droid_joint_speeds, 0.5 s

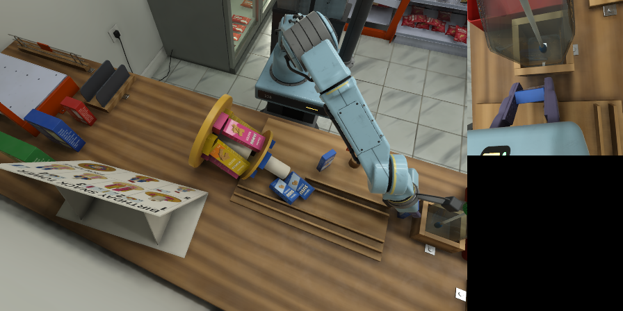R joints -13 51 38 81 2 38 99, 543 465 916, -5 66 -75, 100 9 1, 38. Torso joints 458. Base. Camera 888 171 1604, -42 -25 -87, -40 91 -7

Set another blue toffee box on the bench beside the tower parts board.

[0.03, -0.13, 0.00, -0.02, 0.00, 0.16, -0.01, 0.61, 0.000, 0.000, 0.000, 0.000]
